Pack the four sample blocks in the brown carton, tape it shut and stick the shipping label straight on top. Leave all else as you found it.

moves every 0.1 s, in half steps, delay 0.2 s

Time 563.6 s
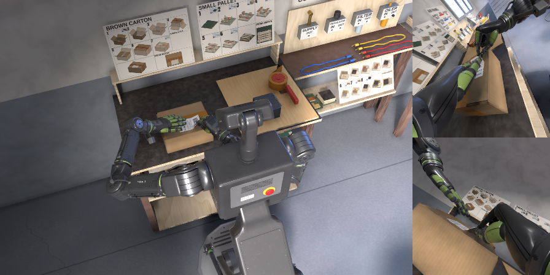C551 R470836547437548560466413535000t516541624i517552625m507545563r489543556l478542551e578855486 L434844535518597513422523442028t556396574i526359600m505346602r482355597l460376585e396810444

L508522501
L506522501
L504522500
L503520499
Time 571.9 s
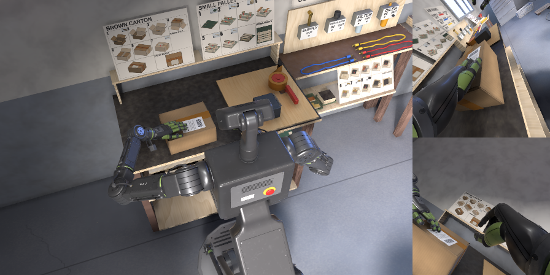C551 R500815534436548560467412535006t515531625i515562625m507544574r490540566l478539559e608845488 L434853533520597515422525443031t556396574i527356594m504345599r482355597l460376585e397813440

L497452497m500504505
L493448495i499502504m500499499
L475448487m500497497
L457446477e484466482
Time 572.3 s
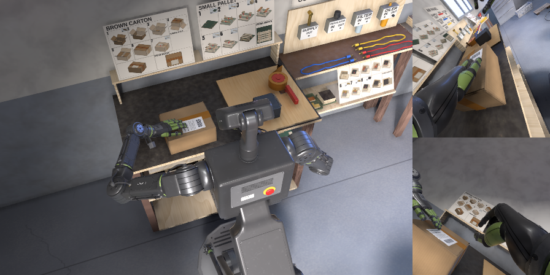C551 R500815535436548560467412535006t515531625i515562625m507544574r490540566l478539559e608845488 L433849532519597514422523442029t556396574i527355594m504349605r482355597l460376585e396811441

L443446471e482462475
L433444467
L430444466
L430444466
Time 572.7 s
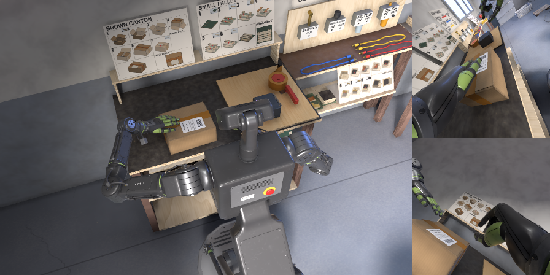C551 R500815535436548560467412535006t515531625i515562625m507544574r490540566l478539559e608845489 L424836529518597514422523442030t556396574i526357597m504347602r482355597l460376585e392804437

L430446466
L430446466
L432446467
L437448469
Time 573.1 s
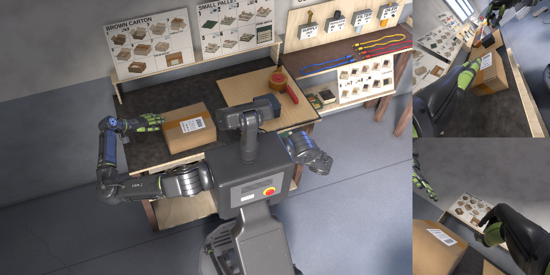C551 R500815534436548560466412535006t515531625i515562625m507544574r490540566l478539559e608845489 L409824521519597514422523442030t556396574i526357597m504347602r482355597l460376585e390798432

L461466479
hold
hold
hold
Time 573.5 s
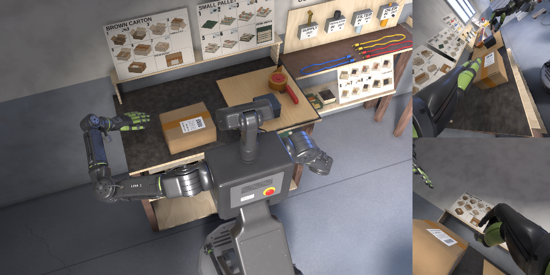C551 R500815534436548560466412535006t515531625i515562625m507544574r490540566l478539559e608845489 L396815515519597514422524442030t556396574i526357597m504347602r482355597l460376585e389794431

hold
L538516514
L574534530e503512503
Re504494506 L593542537e505516509
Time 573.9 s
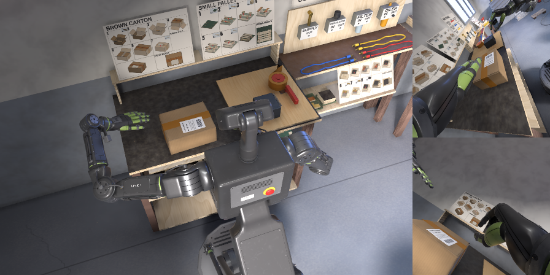C551 R500815534436548560467412535006t515531625i515562625m507544574r490540566l478539559e608845489 L396815515518597514422523442030t556396574i526357597m504347602r482355597l460376585e389794431

L591540537
L591540537
L589540536
L590540534
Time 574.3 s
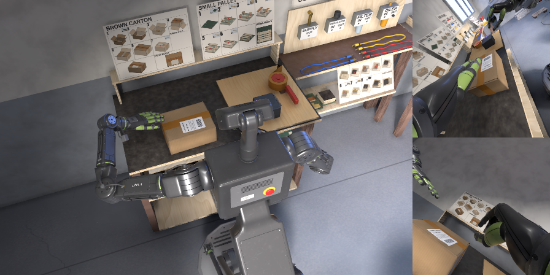C551 R500815534436548560466413535006t515531625i515562625m507544574r490540566l478539559e608844489 L413823522518597513422523442030t556396574i526357597m504347602r482355597l460376585e390798433

L590540534
L589540536
L585540534
L573538529
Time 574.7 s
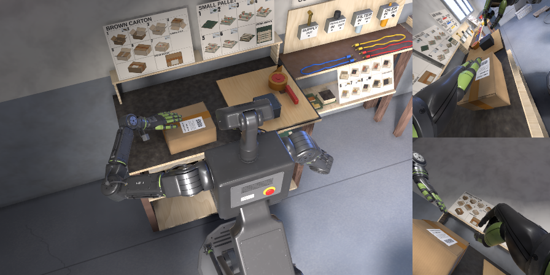C551 R500815534436548560466413535006t515531625i515562625m507544574r490540566l478539559e608844489 L432833530518597513422523442030t556396574i526357597m504347602r482355597l460376585e393805440

L560538521e516522529
L542540514
L527538507
L516534504
